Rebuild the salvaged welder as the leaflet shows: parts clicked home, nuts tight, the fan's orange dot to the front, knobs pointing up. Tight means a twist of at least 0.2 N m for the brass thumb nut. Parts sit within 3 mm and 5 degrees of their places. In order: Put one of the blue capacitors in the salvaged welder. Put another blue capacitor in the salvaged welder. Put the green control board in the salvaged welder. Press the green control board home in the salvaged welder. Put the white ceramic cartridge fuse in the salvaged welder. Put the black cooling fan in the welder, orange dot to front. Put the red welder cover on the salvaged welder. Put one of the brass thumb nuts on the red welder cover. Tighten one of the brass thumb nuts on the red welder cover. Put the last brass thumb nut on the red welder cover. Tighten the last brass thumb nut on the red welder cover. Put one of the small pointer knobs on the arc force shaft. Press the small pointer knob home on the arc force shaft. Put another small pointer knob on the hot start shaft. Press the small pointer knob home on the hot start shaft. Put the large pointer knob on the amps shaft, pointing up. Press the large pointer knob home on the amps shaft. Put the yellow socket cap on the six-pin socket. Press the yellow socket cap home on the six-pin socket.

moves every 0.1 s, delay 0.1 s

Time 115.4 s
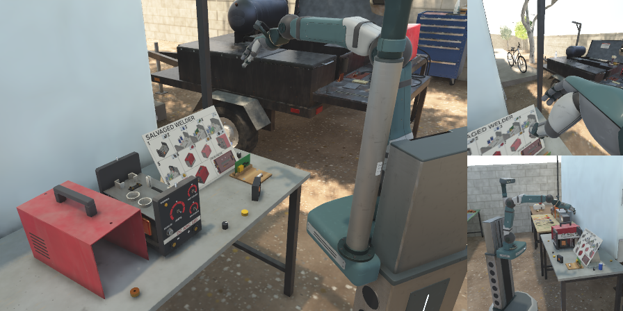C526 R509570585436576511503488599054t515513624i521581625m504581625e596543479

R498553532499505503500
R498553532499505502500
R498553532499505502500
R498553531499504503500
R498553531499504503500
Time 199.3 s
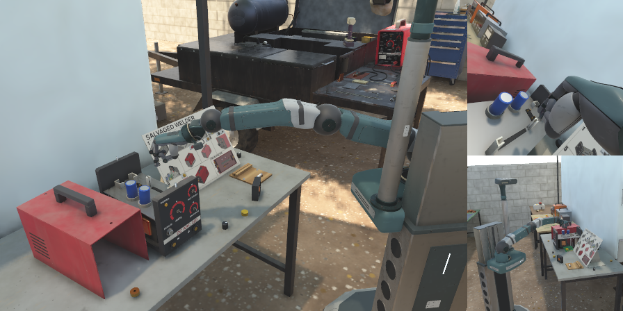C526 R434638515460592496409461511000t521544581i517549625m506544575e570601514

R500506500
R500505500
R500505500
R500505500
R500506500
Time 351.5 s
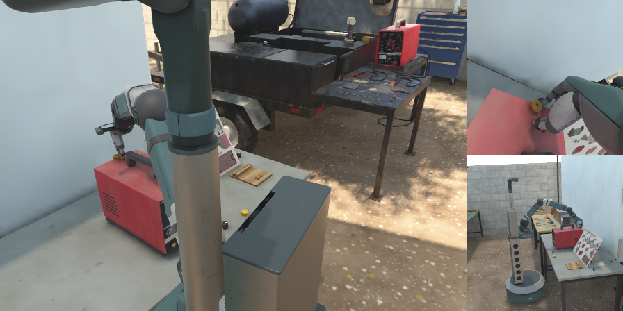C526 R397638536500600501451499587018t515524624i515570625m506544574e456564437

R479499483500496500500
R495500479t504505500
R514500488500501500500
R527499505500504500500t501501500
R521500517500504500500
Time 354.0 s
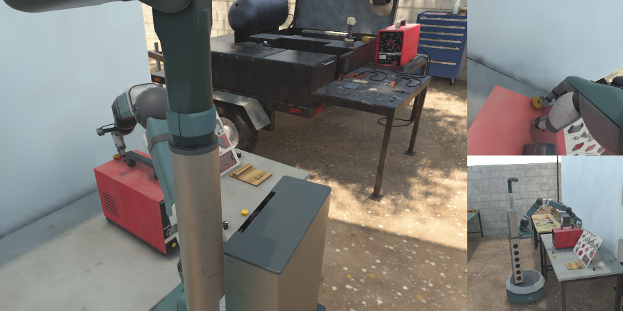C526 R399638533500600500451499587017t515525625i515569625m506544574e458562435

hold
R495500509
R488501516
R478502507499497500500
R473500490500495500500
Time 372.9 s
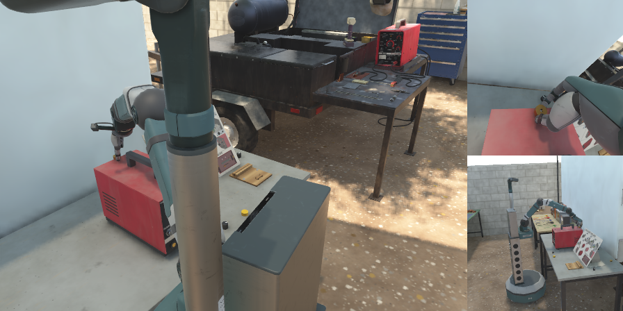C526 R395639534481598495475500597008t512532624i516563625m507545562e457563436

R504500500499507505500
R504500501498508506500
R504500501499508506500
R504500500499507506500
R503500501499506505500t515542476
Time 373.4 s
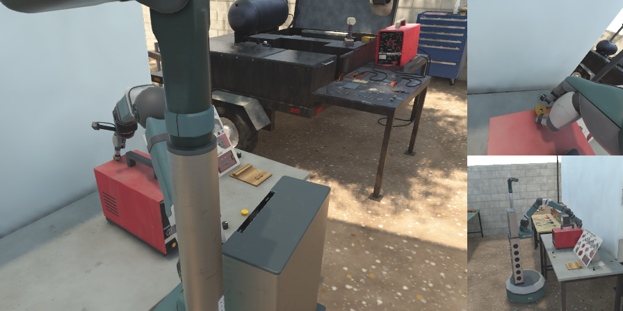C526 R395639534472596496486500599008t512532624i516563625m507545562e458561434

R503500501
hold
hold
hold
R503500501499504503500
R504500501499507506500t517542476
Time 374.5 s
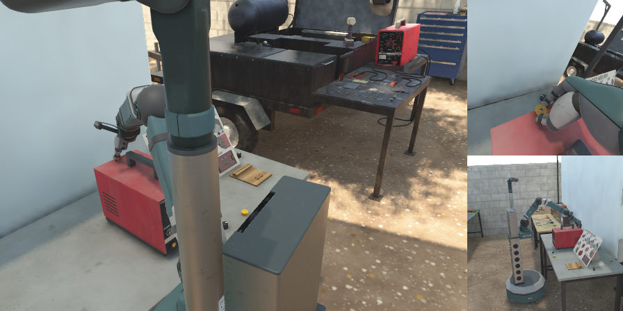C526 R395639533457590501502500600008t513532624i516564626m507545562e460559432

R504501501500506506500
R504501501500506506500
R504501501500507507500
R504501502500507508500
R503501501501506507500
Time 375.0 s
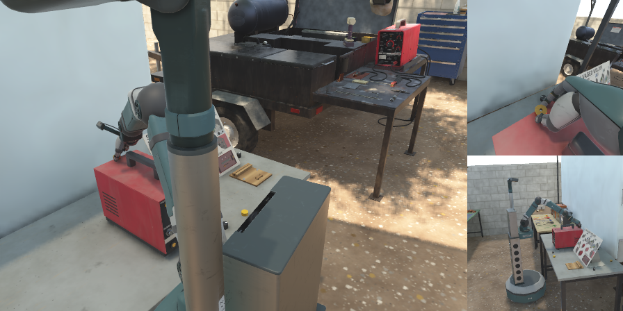C526 R395639533447585506512500599008t513532623i516564626m507545562e461558431

R498499502501503505500t513541476i509462478
hold
R496499502
R496499502
R497499502t510533484i506470486
R499499502500501500500t504512497i502489497
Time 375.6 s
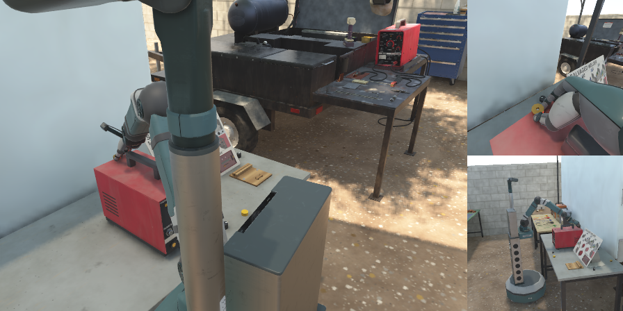C526 R397640533442581510517500599006t517532624i515561625m507545562e461558430

R502499501t500499500i500501500
Rt500497500i500503500
Rt501496500i500505500
Rt500490500i500511500m500499505
R500498500t499489500i500508500m500499506
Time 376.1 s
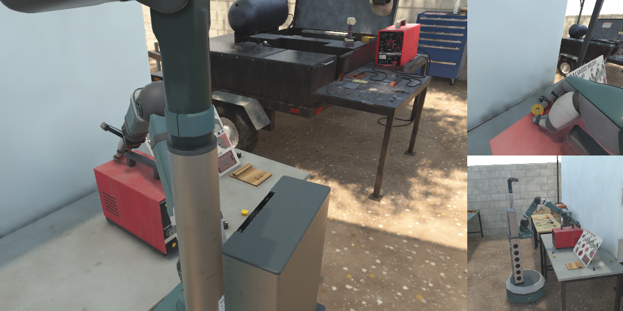C526 R397639533442581510518500598012t517528624i515564625m507545562e462557430

R502490501t498494500m500500506
R506482503500500499500t499496500i500504500m500500506
R518479507499501497500m500500506
R532480514499502495500
R544484519498503493500
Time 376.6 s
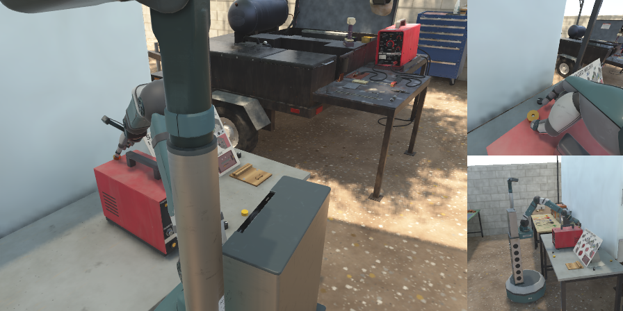C526 R401633535444582510519500598026t516519624i515575625m507544571e464556429

R551488522497503492500
R554489524497503492500
R555490523497503492500
R556492520497503492500
R557496514496503492500
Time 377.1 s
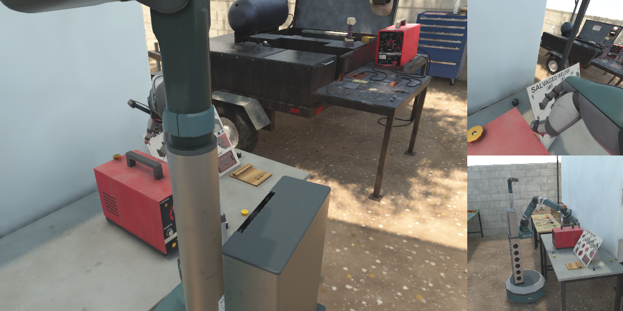C526 R427627546456589509524502597027t516518624i515575625m507544574e471556431

R556502502496502493500
R553509488496502493500
R548516475496501494500m499499501
R543522467496501495500
R539525462496501495500
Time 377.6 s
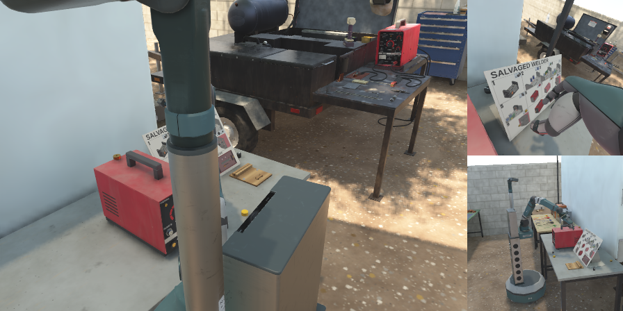C526 R454630544468595504528505596027t516518624i515575625m506544574e478553429

R538525461496501496500
R538524461496501496500
R538524461496501496500
R538525461496502496500
R538525462496503496500
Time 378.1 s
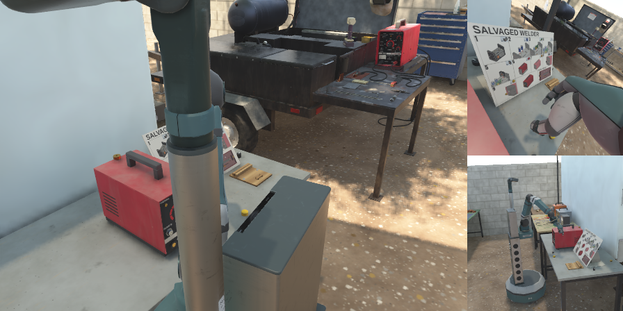C526 R474643523475597499531509595026t516518624i516575625m506543575e484548418

R535523465496503497500
R532520468496503497500
R526516473496502498500
R521512480497502498500
R513507489
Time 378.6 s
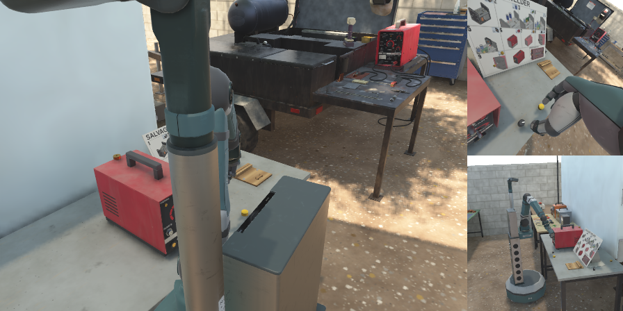C526 R491654505480598494536513592026t516518624i516575625m506543575e487545411

hold
hold
hold
hold
R500500500
B496500505
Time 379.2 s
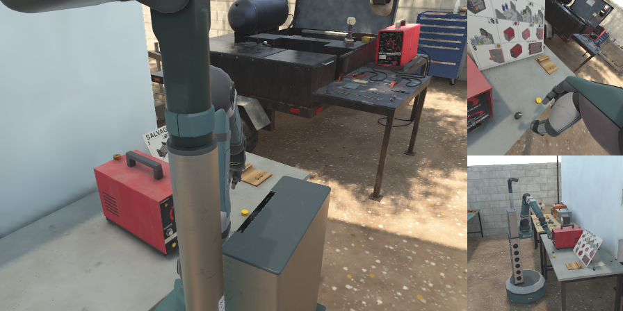C526 R494656502481598493537514592026t516518624i516575625m506543575e488545410

B489500513
B481500524
B474499533
R499500500 B467499543
B460498550
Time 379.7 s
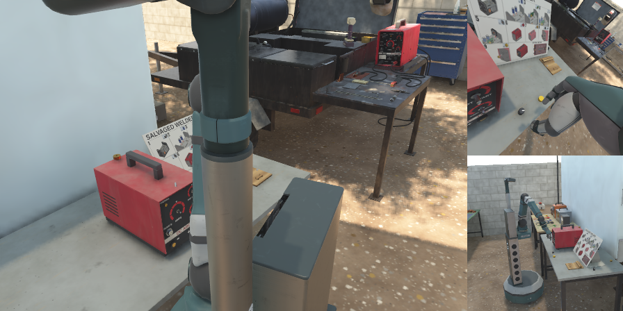C526 R492656497481598491530514594026t516518624i516575625m506543575e492545406

B453498557
B448497564
B444496570
R499500500 B440496575
B436496577
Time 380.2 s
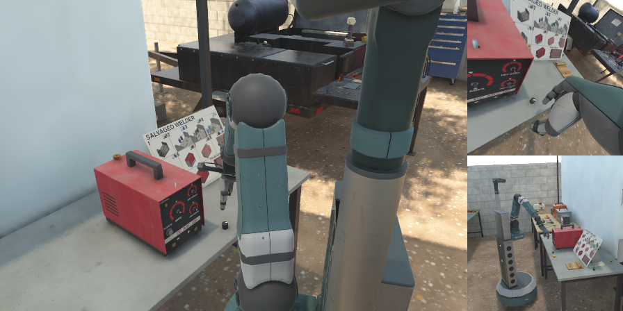C526 R490656483484598487507514599026t516518624i516575625m506543575e509545394

B434495581
B433495584
B433495582
B434495581
R500500500 B436495580
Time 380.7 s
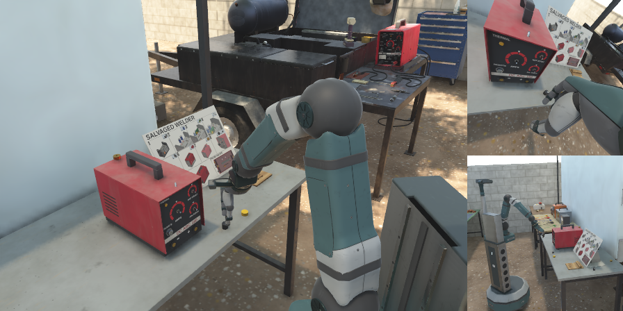C526 R492656463488598483477514596026t516518624i516575625m506543575e537545385

B438495576
B441496571
B445496566
B451497560
R499500500 B457497553
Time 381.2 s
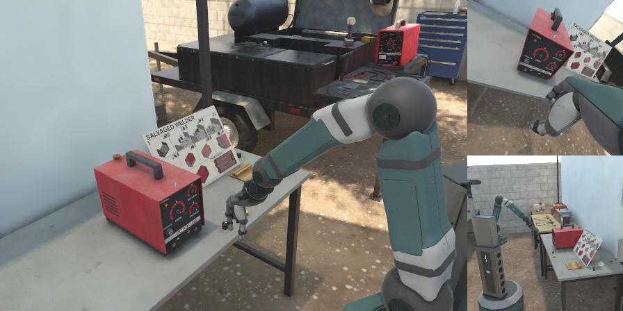C526 R499656447493598480452514587026t516518624i516575625m506543575e564545384

B463498545
B469498536
B477498527
R499500500 B485499518
R499500501 B493499508
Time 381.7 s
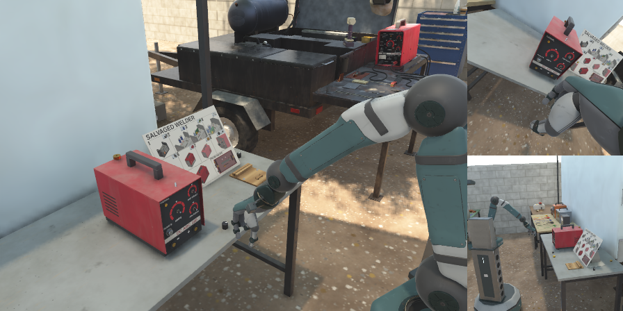C526 R505656440496598480440514579026t516518624i516575625m506543575e580545387

hold
R500501500
hold
hold
hold
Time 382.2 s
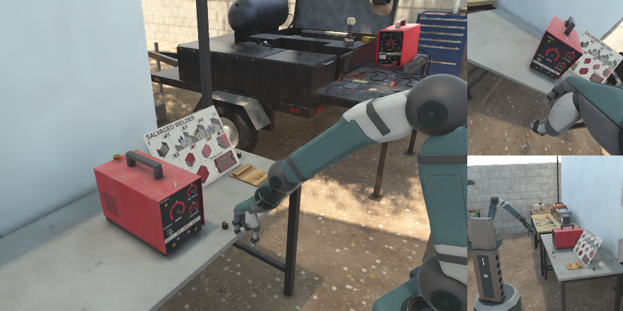C526 R505656440497598480440514579026t516518624i516575625m506543575e581545387

hold
hold
hold
B500500500
B498500501
B494500504
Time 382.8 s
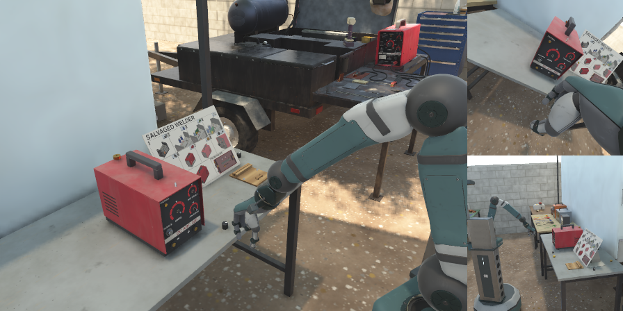C526 R505656440497598480440514578026t516518624i516575625m506543575e581545387

B490500507
B487500508
B484500509
B480500512
B477500515
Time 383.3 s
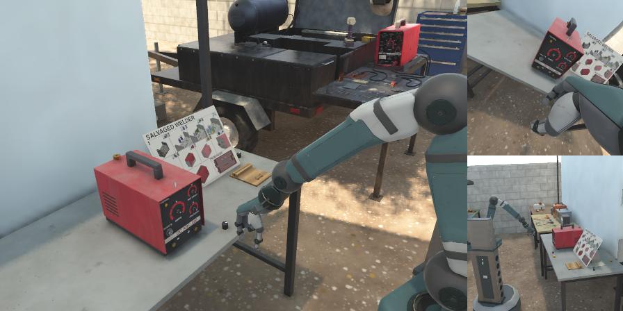C526 R507656439497598480438514577026t516518624i516575625m506543575e586545389

B473500518
B470500520
B467500523
B464499526
B460499530
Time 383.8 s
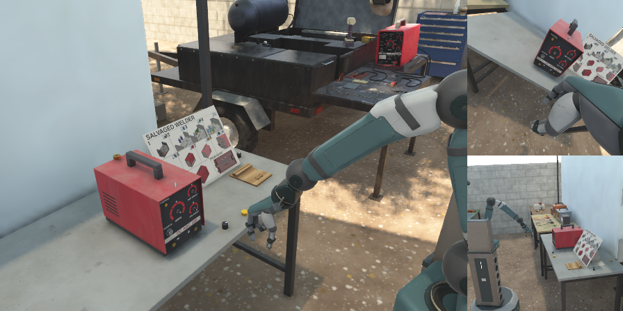C526 R516656439499598479432514572026t516518624i516575625m506543575e597545395

B457499531
R500500500 B454499533
B452499536
R500500499 B449499539
B446498542
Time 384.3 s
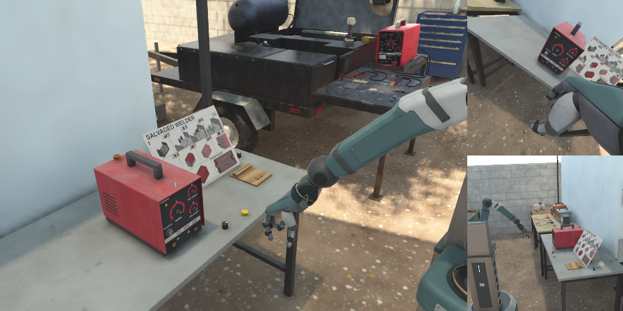C526 R529656439501598479423514563026t516518624i516575625m506543575e615545406

B443498544
B441498545
B439498546
B437497549
B434497551
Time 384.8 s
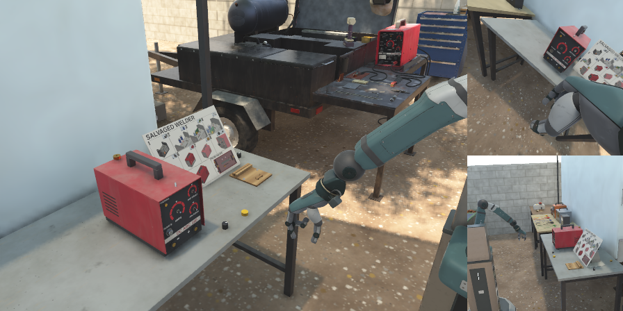C526 R546656442505598480414514549026t516518624i516575625m506543575e636545423

B432497552
B431496552
B430496554
B428496554
B426496554
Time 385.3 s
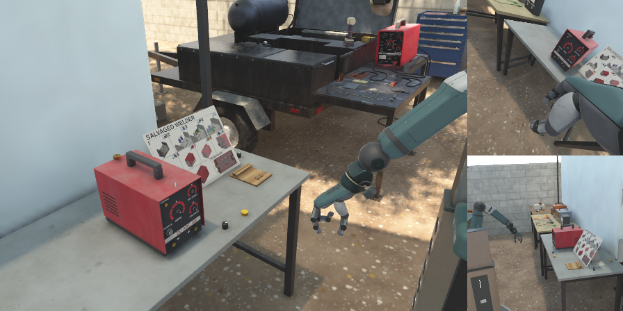C526 R565656449508598481406514532026t516518624i516575625m506543575e657545448

B425496556
B425496556
B424496557
B423495558
B422495559
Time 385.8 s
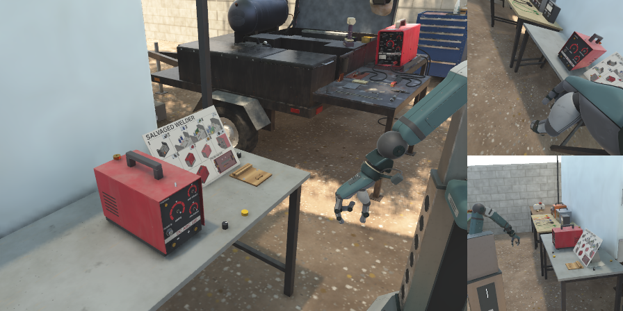C526 R584656461512598483402514511026t516518624i516575625m506543575e674545479

B423495558
B422495557
B422495557
B422496556
B423496556
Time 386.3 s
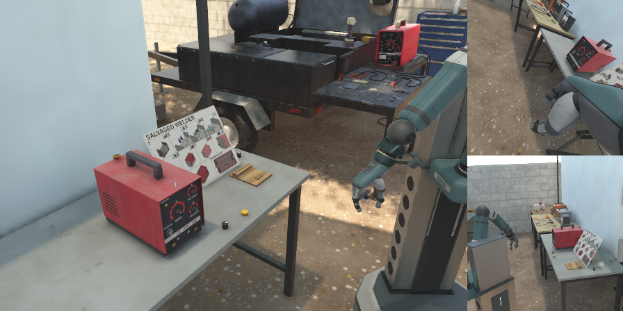C526 R600656477516598487402514489026t516518624i516575625m506543575e684545515

B423496557
B424496557
B424496555
B425496555
B427496554
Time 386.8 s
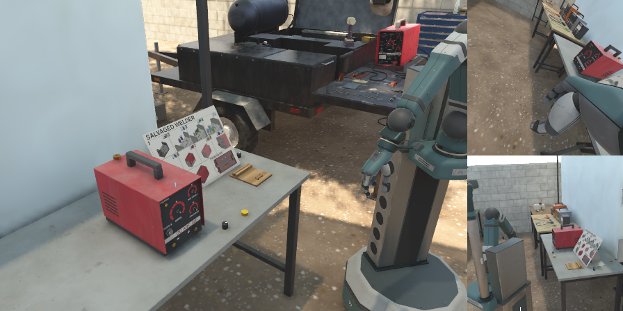C526 R612656497518598490406514468026t516518624i516575625m506543575e686545552

B428496552
B430496551
B431496550
B433497548
B435497545
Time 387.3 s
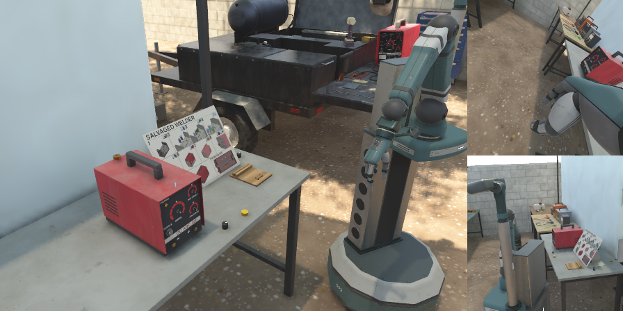C526 R620656517520598494415514449026t516518624i516575625m506543575e681545586

B436497546
B439497544
B441498542
B444498539
B446498539
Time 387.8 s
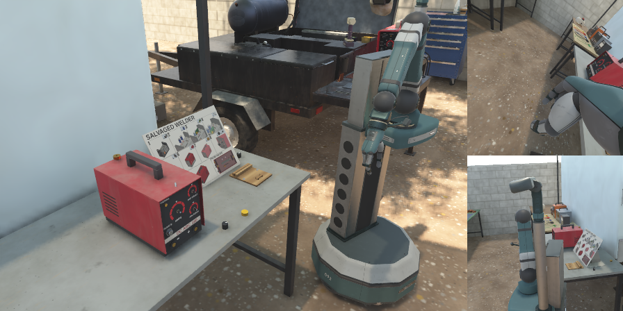C526 R623656535521598498425514435026t516518624i516575625m506543575e670545614

B448498537
B451499535
B454499532
B457499531
B460499530
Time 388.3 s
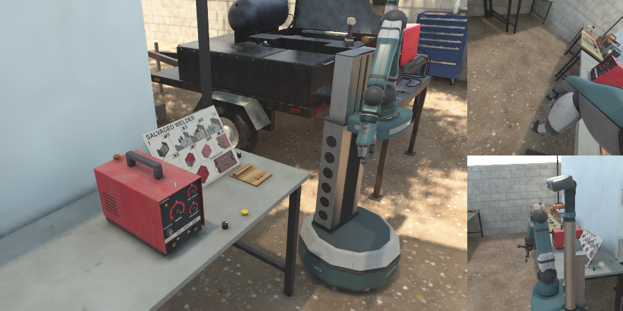C526 R622656551521598501435514425026t516518624i516575625m506543575e658545635

B463499527
B466499524
B470500521
B473500519
R500500499 B476500518
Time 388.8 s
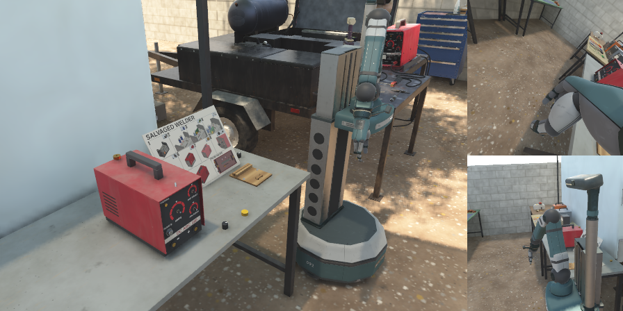C526 R621656561521598503443514419026t516518624i516575625m506543575e648545649

R499500500 B480500516
B483500513
B487500511
B490500509
B494500506
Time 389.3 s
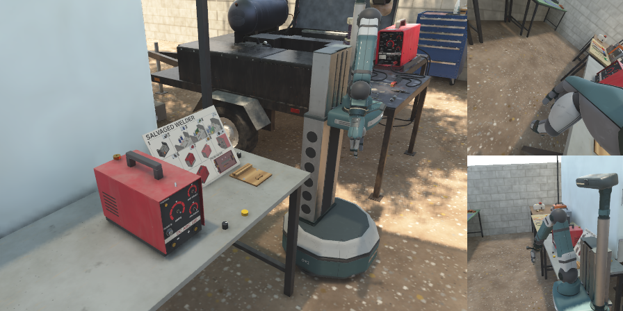C526 R619656567520598504447514416026t516518624i516575625m506543575e642545656

hold
B495500502
B488500501
B477500499
B467500496
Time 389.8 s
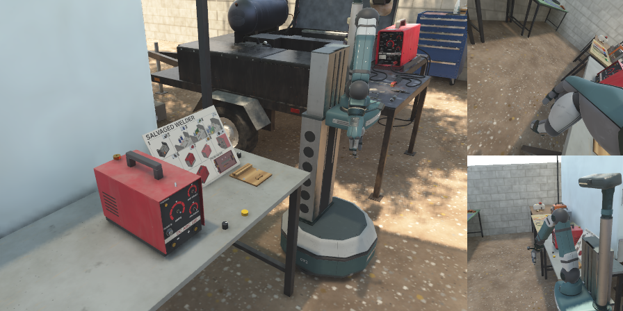C526 R618656569520598504448514416026t516518624i516575625m506543575e639545658

B458500495
B451500494
B444501493
B438501493
B434501495
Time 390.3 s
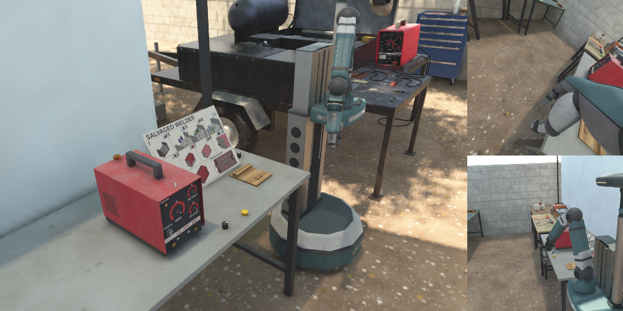C526 R598656584520598504447514416026t516518624i516575625m506543575e621545673

B431500496
B430500495
B430501494
B431501493
B435500496
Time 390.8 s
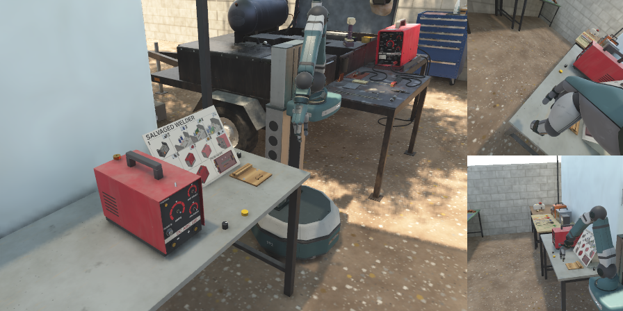C526 R568656608520598503445514418026t516518624i516575625m506543575e593545696

B439500497
B445500496
B452500495
B460500497
B468500497
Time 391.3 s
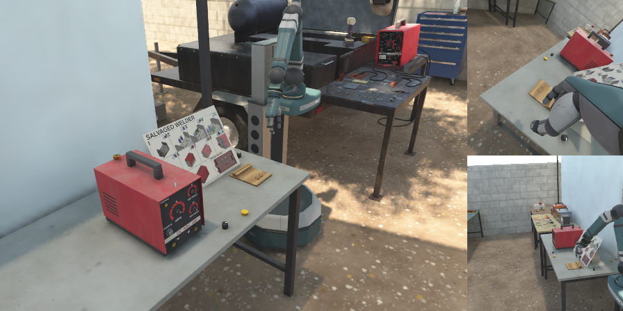C526 R544656627521598503444514418026t516518624i516575625m506543575e569545717

B478500498
B489500499
hold
hold
hold
